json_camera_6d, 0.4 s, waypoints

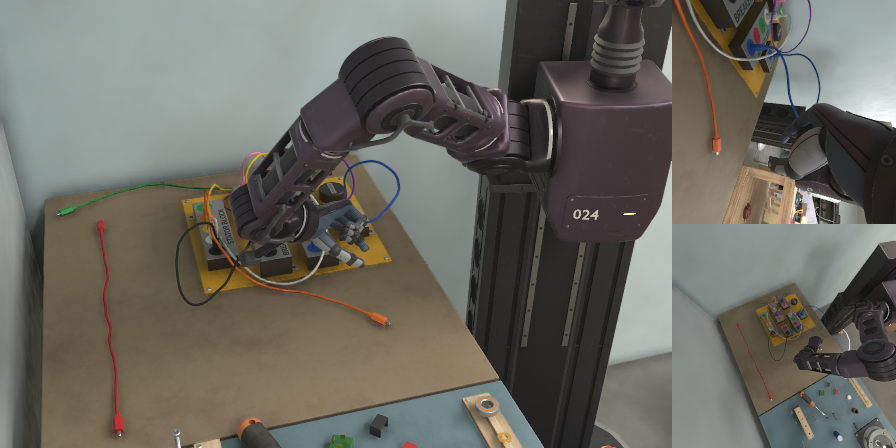R 35 43 1227, 73 62 28, 19 -58 79, 13, tips 12 21 104, 13 58 105, 5 37 62, -8 34 55, -18 33 50. Base. Camera 829, -1 -84 -55
{"arm": {"position": [0.035, 0.043, 1.227], "rotation": [-0.656, 0.525, 0.542, 0.188, -0.582, 0.792], "gripper": 0.013, "thumb": [0.012, 0.021, 0.104], "index": [0.013, 0.058, 0.105], "middle": [0.005, 0.037, 0.062], "ring": [-0.008, 0.034, 0.055], "little": [-0.018, 0.033, 0.050]}, "base": [0.000, 0.000, 0.000]}

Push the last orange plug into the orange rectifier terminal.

{"arm": {"position": [0.056, 0.095, 1.260], "rotation": [-0.479, 0.442, 0.758, 0.575, -0.495, 0.652], "gripper": 0.013, "thumb": [0.012, 0.021, 0.104], "index": [0.012, 0.058, 0.105], "middle": [0.005, 0.037, 0.062], "ring": [-0.008, 0.033, 0.054], "little": [-0.017, 0.033, 0.050]}, "base": [0.000, 0.000, 0.000]}
